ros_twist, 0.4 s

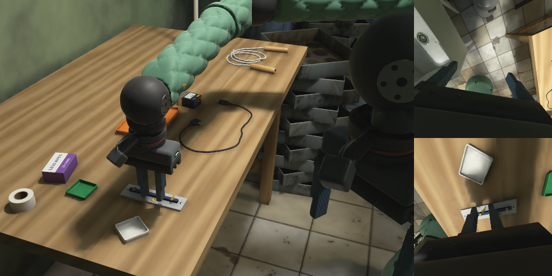R 952 -300 795, 0 0 -100, 62 -79 0, 25. L 890 130 1003, 0 0 -100, 0 -100 0, 110. Camera 1225 347 1356, -45 -72 -53, -85 52 1

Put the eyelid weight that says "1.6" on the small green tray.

right_twist: {linear: {x: -0.004, y: 0.014, z: -0.005}, angular: {x: 0.00, y: 0.00, z: 0.00}}
right_gripper: {position: 0.025}
left_twist: {linear: {x: 0.001, y: -0.001, z: 0.000}, angular: {x: 0.00, y: 0.00, z: 0.00}}
left_gripper: {position: 0.110}
